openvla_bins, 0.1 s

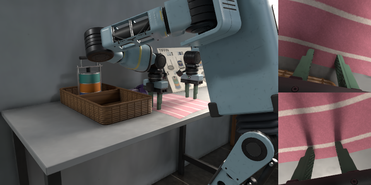R 282 19 1216, 2 97 23, -67 -16 72, 40. L 73 63 1037, 0 97 22, 67 17 -72, 40. Base. Camera 304, 0 -98 -22

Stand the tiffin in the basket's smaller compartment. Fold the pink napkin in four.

128 129 128 128 129 128 92 128 129 128 128 128 128 94 128 128 128
